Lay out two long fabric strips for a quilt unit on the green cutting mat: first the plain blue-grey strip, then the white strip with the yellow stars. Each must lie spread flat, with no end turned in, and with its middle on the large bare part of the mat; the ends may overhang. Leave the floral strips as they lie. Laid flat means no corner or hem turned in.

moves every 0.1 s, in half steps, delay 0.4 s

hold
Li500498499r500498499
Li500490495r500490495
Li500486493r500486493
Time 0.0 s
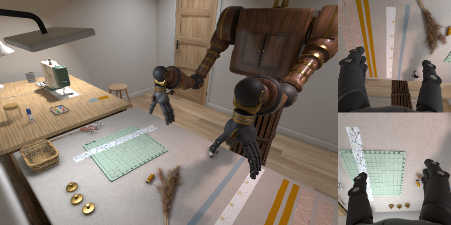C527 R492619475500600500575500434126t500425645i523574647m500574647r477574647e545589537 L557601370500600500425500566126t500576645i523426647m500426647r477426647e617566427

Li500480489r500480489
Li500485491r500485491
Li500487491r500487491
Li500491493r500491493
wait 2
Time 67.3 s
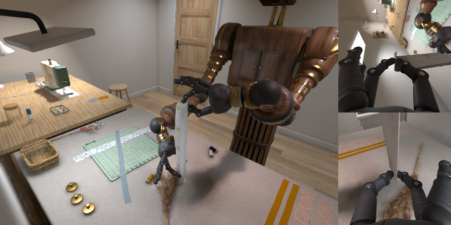C527 R516637390542547422412500453000t500489646i523594636m500505648r477595636e547596499 L518561393415532542528595484000t500512645i523422645m500495648r477423645e619585422

R501496502i500493504r500495503 L500500500
R490484509498500507500 L499502496
R476468517494502514500i500495503r500497502 L498504492
R468452526489504522500r500498501 L497506490499498498500
R465442531487506529500 L494506487
R461436538485508535500 L494508485
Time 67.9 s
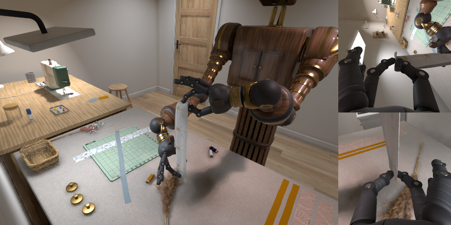C527 R515637390541547422412499453000t500489646i523583643m500505648r477586642e547597500 L518562393415532542528595484000t500512645i523422645m500495648r477423645e619585422

R457430541487510541500i500500499r500499500 L496510485499498498500
R457424541488512545500r500498501 L495510483
R453420540487516549500i500499500r500498501 L493510483
R447418542488518553500i500499501r500497501 L493512483500498500500
R440414546489520557500r500498501 L493512483
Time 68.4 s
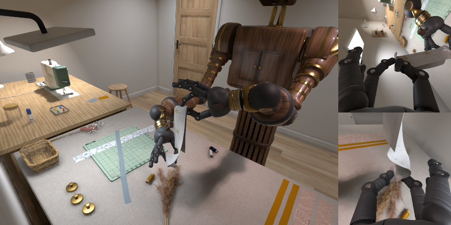C527 R505622399524547415414471459000t500490646i523580645m500505648r477583643e549604512 L516564389415533542529594484000t500512645i523422645m500495648r477423645e619583420

R433406544490522559500r500498501 L492512486499498498500
R432400538490524561500i500499500r500498501 L490512486499496498500
R441398527490524559500r500499500 L490514488
R454396515489522557500r500499500 L489516489500498500500
R470392498488520553500 L489518489500496500500
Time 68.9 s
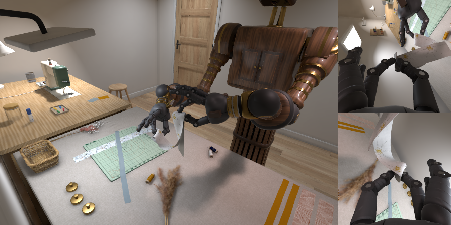C527 R489599411486541410435428477000t500490646i523579645m500505648r477580645e550608523 L514567385415534540530594484000t500512645i523422645m500495648r477423645e619580418

R484392486486518547500 L487518491502496499500
R494392477485516544500 L485522492502496499500
R498392471487514541500 L486522494500494500500
R502400470488514539500 L486522494500494500500
R505412474491514536500 L484524494502494499500
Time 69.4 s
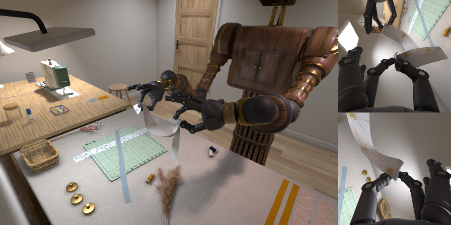C527 R476570415453515413478403495000t500490646i523578645m500505648r477578645e550608519 L511572381414534538531594485000t500512645i523422645m500495648r477423645e618579417

R508426475495512533500 L484522494500494500500
R508434475495512528500 L486520496500494500500
R508442477496510524500 L487518497500494500500
R511448480496508522500 L489516497499494498500
R512458484497506518500 L491512498
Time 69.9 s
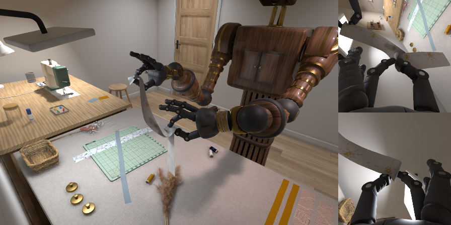C527 R476542408441487420515401505000t500490646i523578645m500506648r477578645e555602503 L506578379412534534532594488000t500512645i523422645m500495648r477423645e617578418

R509470489499506513500 L494508500500498500500
R507482494498504509500 L496504499500498500500
hold
hold
hold
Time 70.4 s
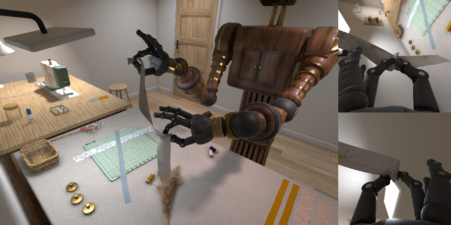C527 R478528402439473425535407505000t500490646i523578645m500506648r477578645e559598494 L503583378411535530533594489000t500512645i523422645m500495648r477423645e616578419

hold
R500496500503500497500 L504500499t500485493i500499499m500523486r500498500
R500494500509502493500 L506500498t500497497i500490495m500507494r500491496
R501492502512506490500 L508500498500498500500t500514499i500480488m500484498r500482490
R501492504513508486500 L508498500t500523500m500473499r500482488
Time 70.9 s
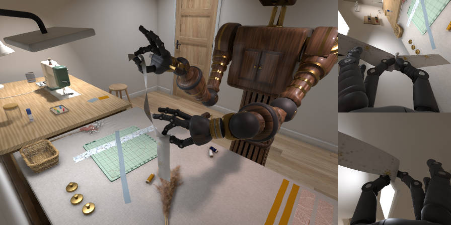C527 R479527402439471426538408505000t500490646i523578645m500506648r477578645e559598494 L503583378411535530533594489000t500512645i523422645m500495648r477423645e616578419

R499492504514508482500 L510498499501498502500t500524501i500487491m500471501r500485489
R497492503517510479500 L514498498t500515500i500491493m500482500r500490492
R493494506516514475500 L518500497502498499500t500507500m500493500
R494494508515518471500 L521502494502496499500t500502500
R492496508514522469500 L526504491
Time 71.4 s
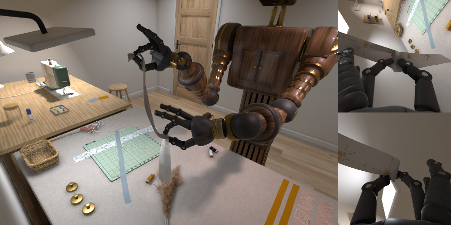C527 R478526402434483427529405496000t500490646i523578645m500506648r477578645e560594489 L504583378411535529533594490029t500525645i523405635m500478646r477405635e617580419

R490496509514526469500 L532504489500498500500
R488500510514530467500 L539506489499498498500
R486502510512534468500 L544508488499496498500
R486506510508538471500 L548510485499496498500
R486508510509544474500 L550510484499498496500
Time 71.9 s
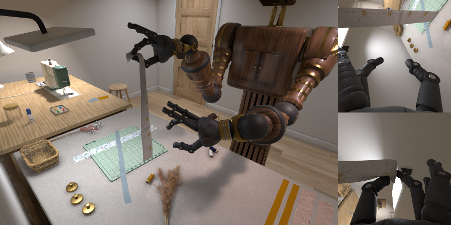C527 R476525404422511438502402480000t500490646i523578645m500506648r477578645e559583478 L510584376410534527533594492050t500535645i523398630m500467647r477397629e622585419

R488512510510548483500 L553510483501498496500
R488514510509550489500 L555512482501496496500
R488516508510550497500 L557512482498496494500
R488516508510548507500 L555512482498496494500
R491518507509544516500 L553510483496496495500
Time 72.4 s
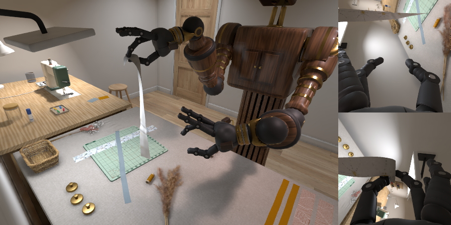C527 R471528408412538471467408477000t500490646i523578645m500506648r477578645e558568469 L523587372410537524536593492050t500535645i523398629m500467647r477397629e631591418

R493516504508540523500 L552512485498496494500
R495516504510534528500 L550510486498496494500
R495514504511528532500 L546510487498498492500
R496514501509522533500 L540508489496498495500
R496510501507516531500 L534508488496498495500
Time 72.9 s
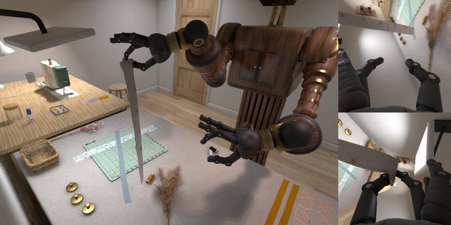C527 R468533410407534515464408486000t500491646i523578645m500506649r477578645e557558465 L538590366411542519541591492050t500535645i523398629m500467647r477397629e642596416

R499508502505510526500 L527504492498498494500
R499506502505506519500 L521502494499498496500
R500504500503502512500 L512502497
hold
hold
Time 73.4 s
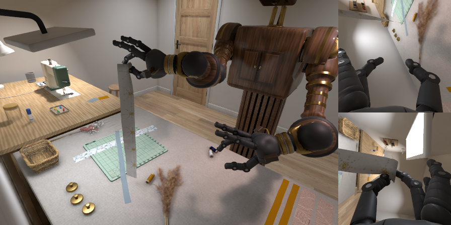C527 R467535411408505538488402484000t500491645i523578645m500506649r477578645e556555464 L549593362413547516546588491050t500535645i523398629m500467647r477397629e651598414

hold
hold
hold
R501498504
hold
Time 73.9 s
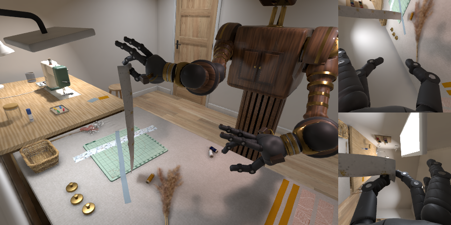C527 R467536411408497540495402482000t500491645i523578645m500506649r477578645e556556465 L551593362414548515547588491050t500535645i523398629m500467647r477397629e652598414

hold
R500500500500502500500
hold
hold
hold
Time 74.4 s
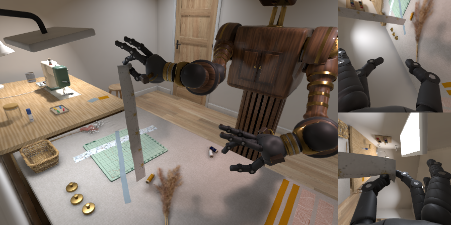C527 R467536412408497540495402482000t500491645i523578645m500506649r477578645e556556465 L551593362414548515547588491050t500535645i523398629m500467647r477397629e652598414

hold
hold
hold
hold
hold
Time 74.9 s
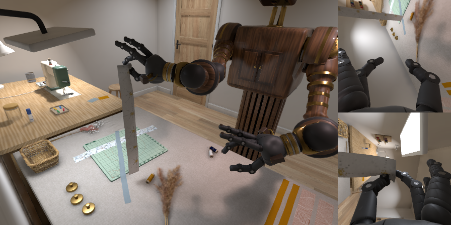C527 R467536411409497540495402482000t500491645i523578645m500506649r477578645e555555464 L551593362414548515547588491050t500535645i523398629m500467647r477397629e652598414

hold
hold
hold
hold
hold
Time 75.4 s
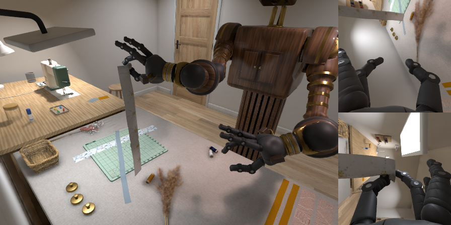C527 R467536412409497540495402482000t500491645i523578645m500506649r477578645e555555464 L551593362414548515547588491050t500535645i523398629m500467647r477397629e652598414

hold
hold
hold
hold
hold
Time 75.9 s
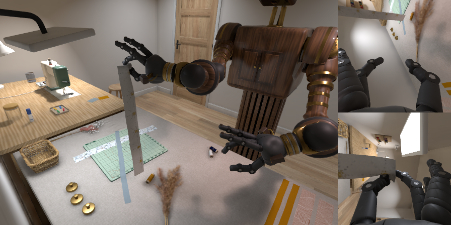C527 R467536412409497540495402482000t500491645i523578645m500506649r477578645e555555464 L551593362414548515547588491050t500535645i523398629m500467647r477397629e652598414

hold
hold
hold
hold
hold
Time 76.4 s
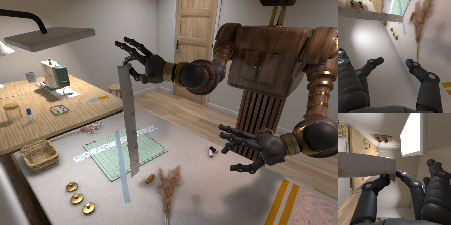C527 R467536412409497540495402482000t500491645i523578645m500506649r477578645e555555464 L551593362414548515547588491050t500535645i523398629m500467647r477397629e652598414

hold
hold
hold
hold
hold
